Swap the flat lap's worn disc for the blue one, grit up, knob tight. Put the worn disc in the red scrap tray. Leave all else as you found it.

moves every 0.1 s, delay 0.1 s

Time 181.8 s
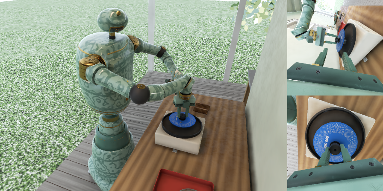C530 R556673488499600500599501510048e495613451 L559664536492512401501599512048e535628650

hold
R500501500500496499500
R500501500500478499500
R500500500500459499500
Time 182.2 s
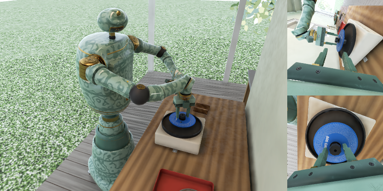C530 R556673488500600500599500517048e495614451 L559664536492512401501599512048e535628650

R500500500500450500500
R500501500500448500500
R500501500500448499500
R500500500500447499500
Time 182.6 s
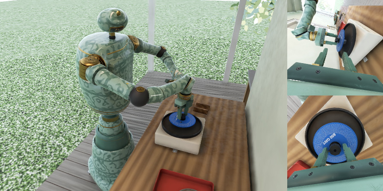C530 R556673488500600500561500579048e494618451 L559664536492512401501599512048e535628650

R499501500500448499500
R499501500500448499500e499511503
R500501500499448500500
R500501500499447499500
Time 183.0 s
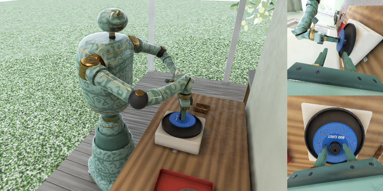C530 R556673488500600500487500599048e494622452 L559664536492512401501599512048e535628650

R500501501500448499500
R500500500500448499500
R500501500499448499500
R499501500499448499500e499510505
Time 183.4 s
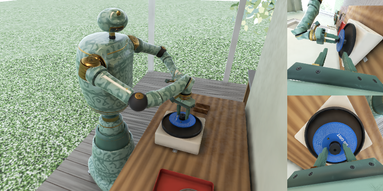C530 R556673488500600500421500561048e493626454 L559664536492512401501599512048e535628650

R499501500499448500500
R500500500500448500500
R500501500500448499500
R500501500500448499500
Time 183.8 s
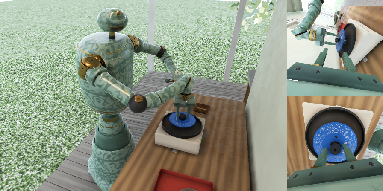C530 R556673488500600500401500488048e493629455 L559664536492512401501599512048e535628650

R499501500499447499500e499510506
R499500500499448499500
R500501500500448499500
R500501500500448499500
